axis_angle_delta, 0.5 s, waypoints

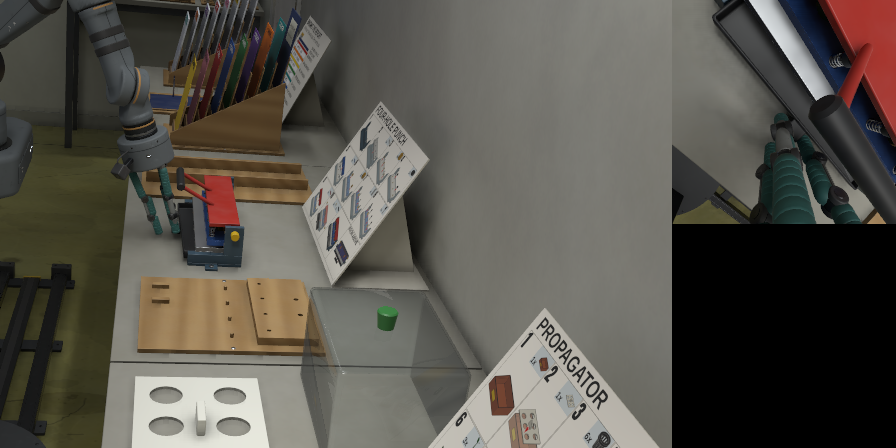R 436 33 15, 31 3 -95, 94 11 31, 29. Base. Camera 380 -1804 742, 20 91 -35, 98 -17 12

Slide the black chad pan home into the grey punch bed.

position: 0.8 0.1 0.0; rotation: 0.18 -0.98 0.11 2.3; gripper: 2.3
base: 0.0 0.0 0.0
